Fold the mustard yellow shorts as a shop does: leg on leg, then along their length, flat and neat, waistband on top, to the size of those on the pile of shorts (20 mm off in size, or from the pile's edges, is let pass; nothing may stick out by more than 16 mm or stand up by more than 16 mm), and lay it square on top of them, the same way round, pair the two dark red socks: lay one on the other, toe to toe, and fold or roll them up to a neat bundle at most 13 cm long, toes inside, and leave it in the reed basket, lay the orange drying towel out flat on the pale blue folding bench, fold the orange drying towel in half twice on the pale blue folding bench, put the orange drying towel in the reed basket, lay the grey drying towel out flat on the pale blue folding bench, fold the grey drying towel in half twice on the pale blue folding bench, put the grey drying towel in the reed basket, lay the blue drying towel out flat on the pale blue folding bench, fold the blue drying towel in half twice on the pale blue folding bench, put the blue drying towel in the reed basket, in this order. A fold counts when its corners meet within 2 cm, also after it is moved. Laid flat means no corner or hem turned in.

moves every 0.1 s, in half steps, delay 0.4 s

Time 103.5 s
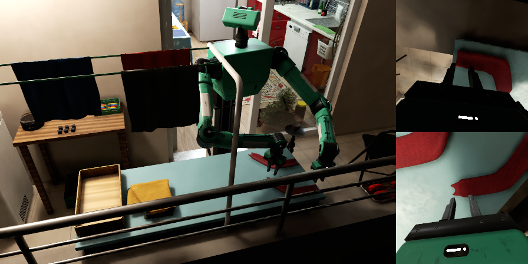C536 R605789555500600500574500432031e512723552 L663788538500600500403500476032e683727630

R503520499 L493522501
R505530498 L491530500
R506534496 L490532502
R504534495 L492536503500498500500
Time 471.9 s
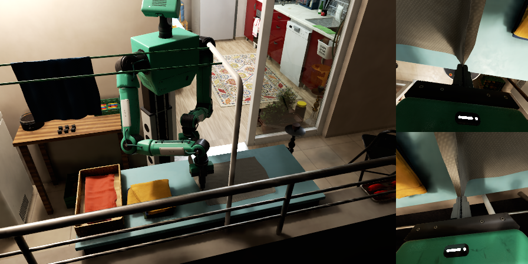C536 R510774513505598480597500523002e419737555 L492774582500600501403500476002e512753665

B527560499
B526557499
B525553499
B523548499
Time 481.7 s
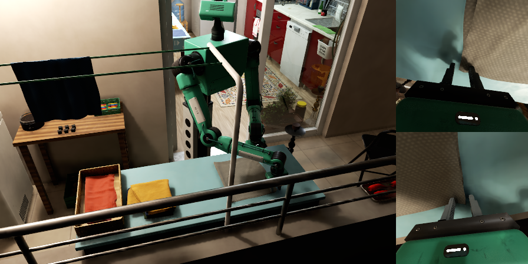C536 R608805537509600502597490524035e519742576 L592804607510599503403511477035e599763697

hold
hold
hold
hold
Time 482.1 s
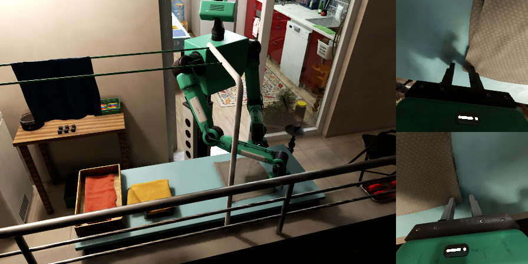C536 R611805538510600503597490524035e521741577 L594804607511599503403511477035e600763698

hold
R499498502
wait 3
L499500502
R499500502 L499502502
hold
R499500502 L499500502
L499502502
R499500502
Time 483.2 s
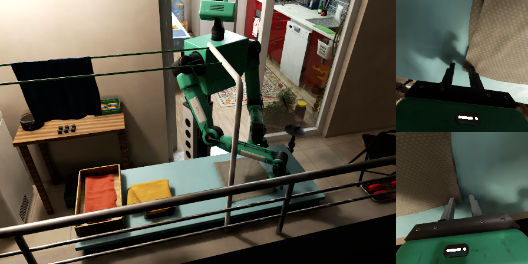C536 R611805538510599503597490524035e521741577 L594804608511599503403511477035e600763698

L499502502
hold
hold
R497488501500502500503 L499492502500500500503
R497474501498502499505 L499480502500500500505
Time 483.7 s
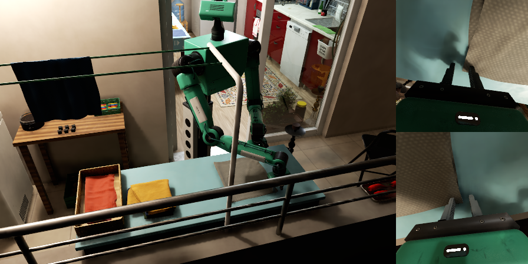C536 R611805538510599503597490524035e521741577 L594805608510599503403511477035e600763698

R495462502497500501500 L498466499499500502500
R493454506 L495456496
R491450509497500503500 L495452491498498504500
R488454512494500504500 L494454489500498504500
R489468510495500502500 L495466491
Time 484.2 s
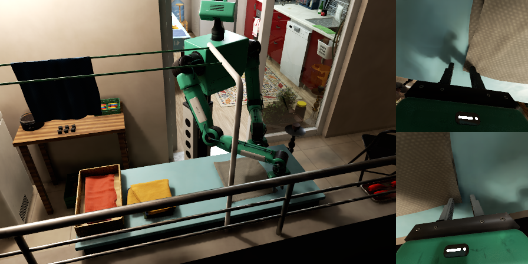C536 R611803538510599502597490523040e520741577 L594803608510599503403511477040e600763698

R494480508 L496478494499500502500
R498490505 L499490497
hold
hold
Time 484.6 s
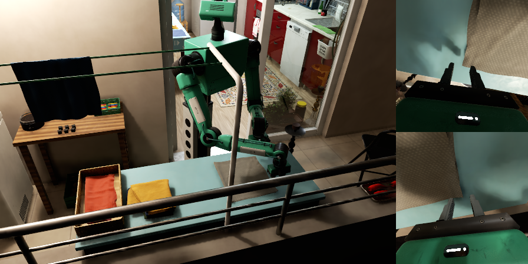C536 R609793539508600499597492523040e518741575 L593793606507600502403508476040e599762695

hold
B500501496
B499505485
B497511469
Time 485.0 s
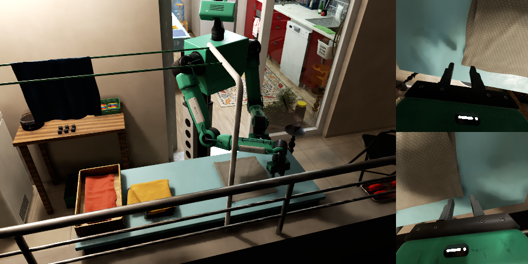C536 R608791540508600498597493523040e517742575 L593791605507600502403507476040e599762693

R498496504 B496516454
B495520443
B495523436
L499498502 B495524432
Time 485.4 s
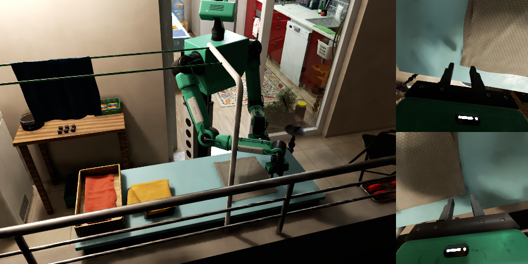C536 R605791538508600498598493520040e516742576 L592791603507600502402507479040e600762692

R500500500499500502500 B496523434
B496520440
B496516450
B497512463
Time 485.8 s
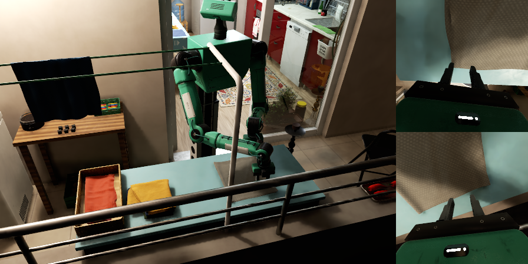C536 R581790533507600496600493500040e501742588 L582791599507600500400507500040e609762683

B498507480
R499498502
hold
hold
